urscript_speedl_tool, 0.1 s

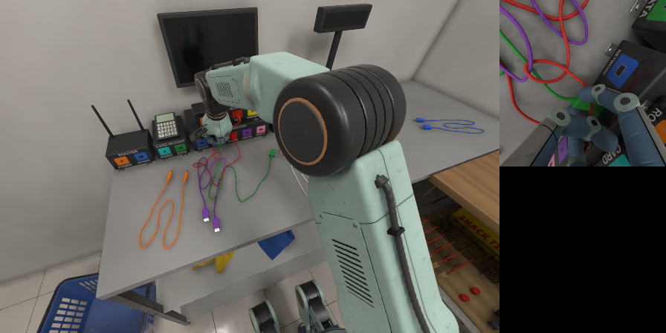R -112 448 541, -10 95 29, -31 -31 90, 22, tips 0 28 102, 13 -4 143, -15 -5 144. Base. Head -21 47. Camera 491, 0 73 68, 100 0 0

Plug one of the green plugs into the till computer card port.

speedl(in_tool([-0.009, 0.008, 0.003, -0.06, 0.03, -0.03]), a=5)
rq_move(242)
set_thumb([0.000, 0.000, 0.000])
set_index([0.000, 0.000, 0.000])
set_middle([0.000, 0.000, 0.000])
set_base([0.000, 0.000, 0.00])
set_head([0.00, 0.00])
